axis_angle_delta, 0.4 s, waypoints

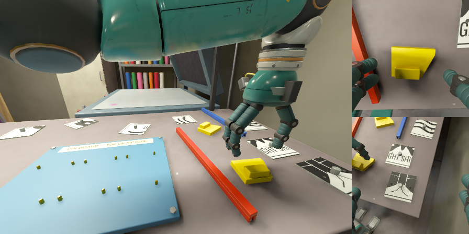R 384 -411 199, 56 34 -76, 51 -86 -1, 126, tips 0 -75 146, 12 74 147, -12 74 147. L 430 -169 70, 2 0 -100, 13 -99 0, 85, tips 0 52 145, 12 -50 147, -12 -50 147. Base. Head 0 20. Camera 201 0 215, 94 0 -34, 0 -100 0

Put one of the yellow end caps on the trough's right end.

right position: 0.0 0.0 0.0; thumb: 0.0 0.0 0.0; index: 0.0 0.0 0.0; middle: 0.0 0.0 0.0
left position: -0.8 -0.2 -5.8; rotation: 0.13 0.97 -0.20 0.1; gripper: 8.6; thumb: 0.0 0.0 0.0; index: 0.0 0.0 0.0; middle: 0.0 0.0 0.0
base: 0.0 0.0 0.0
head: -0.1 0.0
